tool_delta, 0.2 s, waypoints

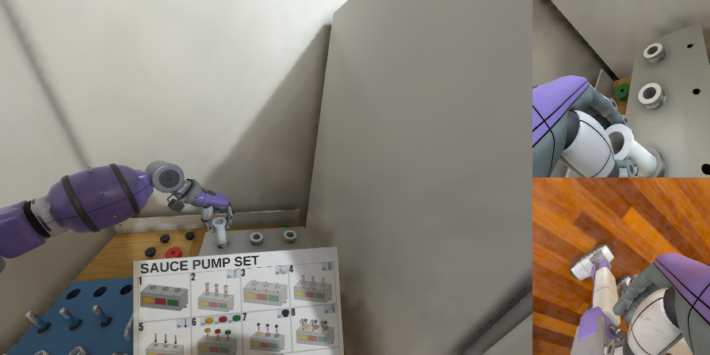R 188 863 -242, -28 50 82, -23 79 -57, 30, tips 15 25 124, 21 69 125, 4 69 126, -12 70 122. L -142 377 420, 0 100 1, -82 0 -57, 21, tips 15 -27 124, 24 -64 125, 6 -64 124, -10 -43 55. Base. Camera 1354, 0 45 89, 100 0 0

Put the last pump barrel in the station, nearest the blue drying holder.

R500500500500500500501t500500500i500500500r500500500 L500500514499501500485t502479493i498512496m500510496r500501501 B500500500
